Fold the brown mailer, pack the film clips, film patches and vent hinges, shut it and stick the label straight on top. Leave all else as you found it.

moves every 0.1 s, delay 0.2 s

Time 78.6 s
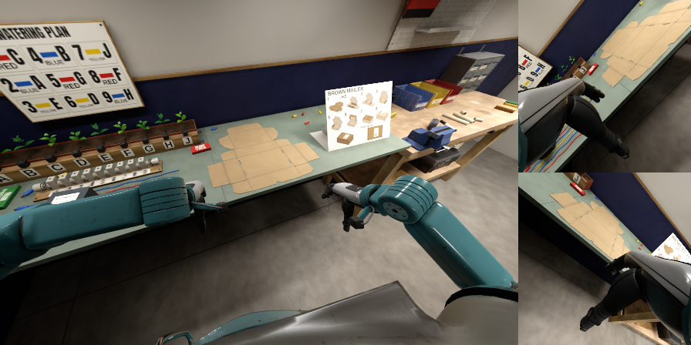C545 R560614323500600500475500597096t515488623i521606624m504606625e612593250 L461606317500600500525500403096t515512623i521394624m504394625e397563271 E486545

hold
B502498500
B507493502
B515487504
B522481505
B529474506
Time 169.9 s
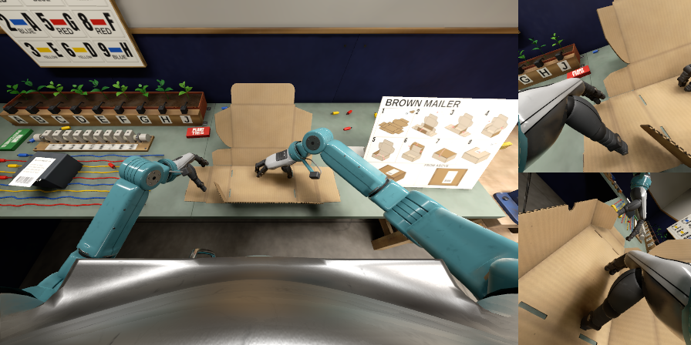C557 R515637336498600507400498507096t515489622i521605624m504607625e586590281 L451629337541591500510495401096t515509624i521397625m504397626e407601247 E500557

L502502535506513499500
L512504523507514500500
L522507510507514500500
L519506496506512500500
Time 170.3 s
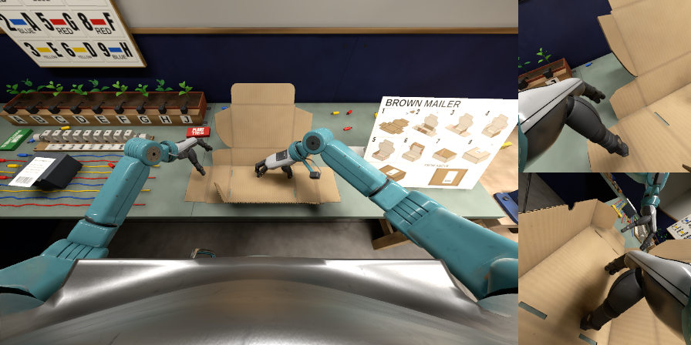C557 R515637336498600507400498507096t515488622i521605624m504607625e586590281 L452630351542591500491504400096t515510624i521398625m504397626e407598259 E500557

L503501485504508500500
L493497477502504501500
L494495473501501504500
L500495472500500506500
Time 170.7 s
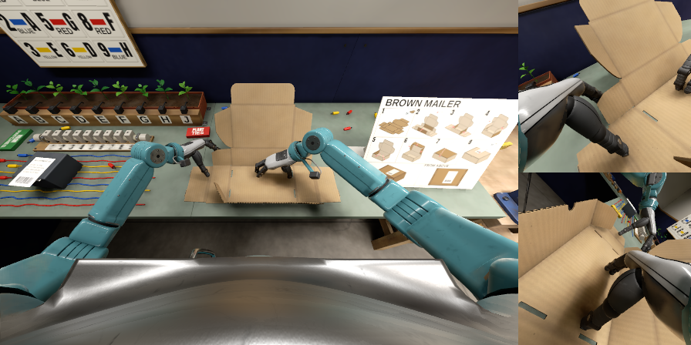C557 R515637336498600507400498507096t515488622i521605624m504606625e586590281 L455630346541591500479510403096t515510624i521397625m504397626e405598255 E500557

L506494473499500507500
L513496476498498509500
L520498482497492510500
L525499487496488509500
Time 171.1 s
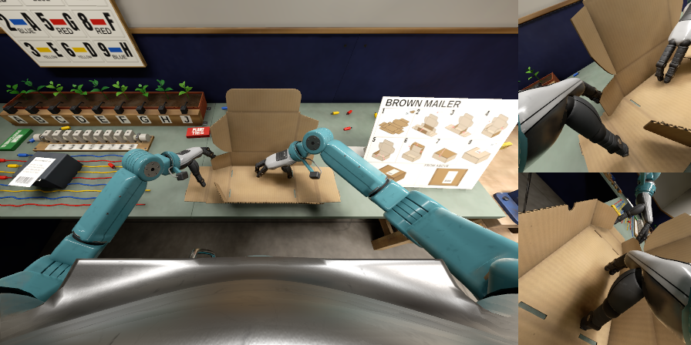C557 R515637336498600507400498507096t515488622i521605624m504606625e586590281 L457628334531595500479507402096t515510623i521397625m504397626e403599248 E500557

L528499491496488509500
L530499495497489508500i501498499
L531500499498491508500
L533501501499495507500
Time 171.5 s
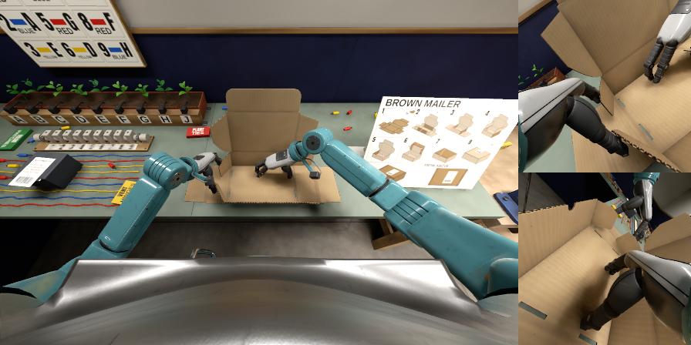C557 R515637336498600507400498507096t515488622i521605624m504606625e586590281 L468628330519598500496501400096t515510623i521398625m504397626e416605250 E500557

Rm503495502 L534504501500498505500
L534506501500500504500i502496499e523502513
L534506501500501503500i502494498e515497520
L526504501499501502500t503500501e508495519
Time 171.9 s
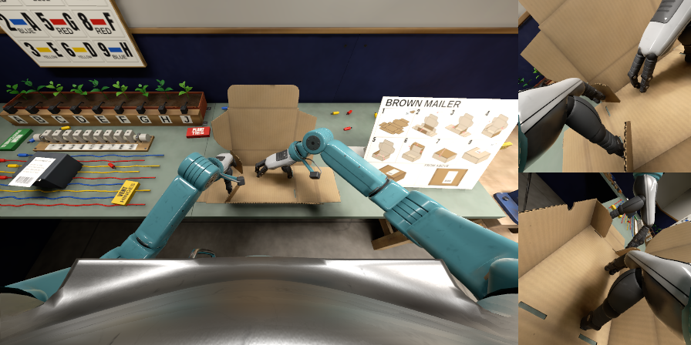C557 R515637337498600507400497507096t515488622i521605624m504606625e586590281 L481629329511599500501500400096t513510623i521399626m504397626e428607255 E500557

L513502502500500501500e503497510
L494501501
Rm502495502 L476499501t502499500
L464498501i500496498
